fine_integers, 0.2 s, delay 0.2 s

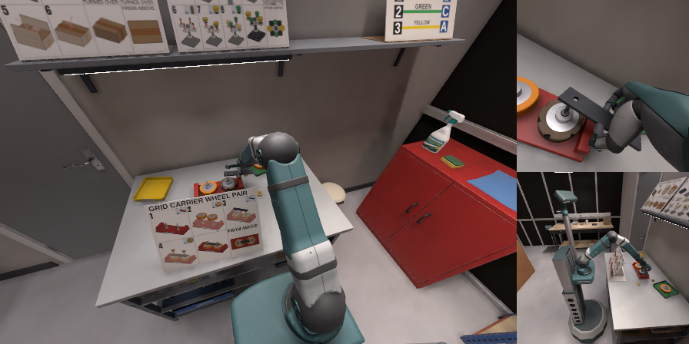R 712 64 111, 4 18 -98, 98 -18 0, 15, tips 17 25 107, 18 67 108, 6 45 63. Base. Camera 19 150 792, 69 -20 -69, -28 -96 0
71195,6367,11056,-23180,-19252,-2205,1530,1689,2541,10656,1768,6669,10776,644,4472,6275,0,0,0

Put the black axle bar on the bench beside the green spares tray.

70514,-3600,8506,-24640,-17559,-2316,1,1694,3177,10396,1892,5733,10398,646,4479,6272,-6,0,0
